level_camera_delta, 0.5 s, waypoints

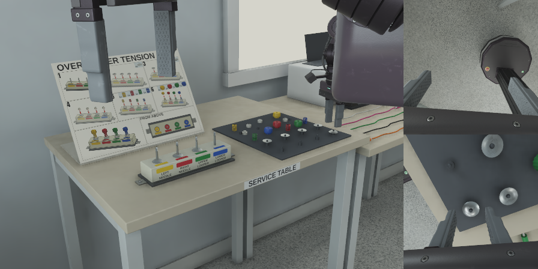R 400 407 1205, 0 100 0, -28 0 96, 40. L -71 87 423, 0 100 0, 44 0 90, 110. Base. Camera 1308, -1 34 94, 100 3 0

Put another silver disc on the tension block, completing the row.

R504506502501500500500 L499500500500500500500 B500500500
